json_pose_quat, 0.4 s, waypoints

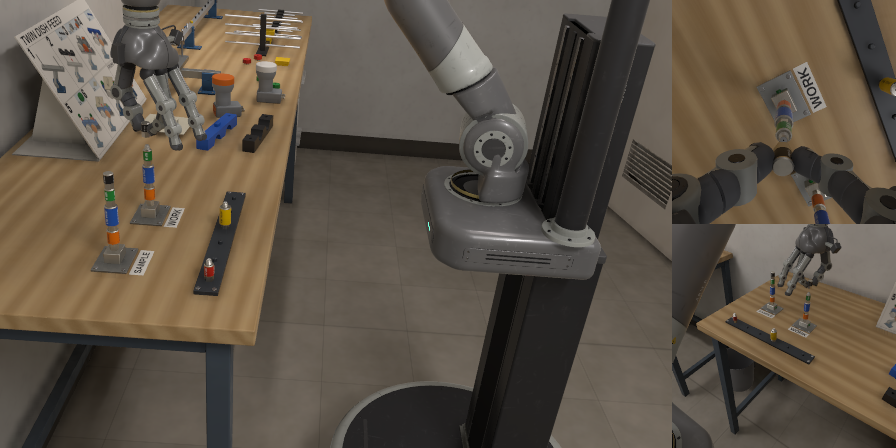R 692 15 1072, 1 0 -100, -88 48 0, 10, tips 0 -19 175, 30 99 175, 0 15 177, -30 95 175. Base. Camera 367 1215 1541, -2 -88 -48, -100 -1 8
{"arm": {"position": [0.692, 0.015, 1.072], "rotation": [0.003, -0.511, 0.860, -0.001], "gripper": 0.010, "thumb": [0.000, -0.019, 0.175], "index": [0.030, 0.099, 0.175], "middle": [0.000, 0.015, 0.177], "ring": [-0.030, 0.095, 0.175]}, "base": [0.000, 0.000, 0.000]}

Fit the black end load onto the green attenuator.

{"arm": {"position": [0.691, 0.015, 1.053], "gripper": 0.000, "thumb": [0.000, -0.009, 0.172], "middle": [0.000, -0.002, 0.171]}}
